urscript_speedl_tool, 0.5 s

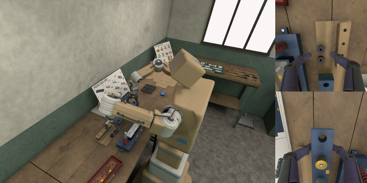R 17 882 1109, 1 100 1, 89 0 -45, 42, tips 0 -28 145, 0 31 146. L -123 874 796, 0 100 0, -90 0 44, 52, tips 0 34 146, 0 -35 146. Base. Camera 938, 4 55 84, 100 -7 0

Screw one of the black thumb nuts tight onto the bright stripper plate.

speedl(in_tool([0.000, 0.000, 0.000, 0.00, 0.00, 0.00]), a=5) # right
rq_move(199) # right
set_thumb([0.000, 0.000, 0.000]) # right
set_index([0.000, 0.000, 0.000]) # right
speedl(in_tool([-0.001, -0.001, 0.070, 0.00, 0.00, 0.00]), a=5) # left
rq_move(210) # left
set_thumb([0.000, -0.016, -0.002]) # left
set_index([0.000, 0.020, -0.002]) # left
set_base([0.000, 0.000, 0.000])
